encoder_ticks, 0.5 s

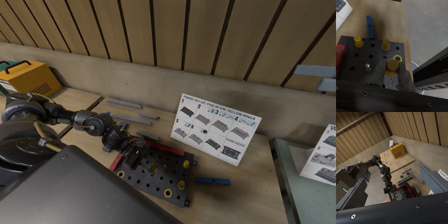R joints 72 42 -30 113 -54 32 -76, 465 -98 595, -7 99 -12, 97 5 -23, 110. L joints 38 75 -77 140 -29 -4 -135, 269 195 172, 5 -78 -62, -100 -6 0, 24. Torso joints 830. Base. Camera 120 41 728, 61 35 -72, 50 -87 0
2866,2521,1705,3337,1432,2411,1181,110,2479,2900,1169,3641,1714,2000,510,24,830,0,0,2048

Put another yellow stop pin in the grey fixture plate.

2866,2520,1706,3339,1432,2410,1183,110,2480,2684,1131,3564,1612,1946,453,0,830,0,0,2048
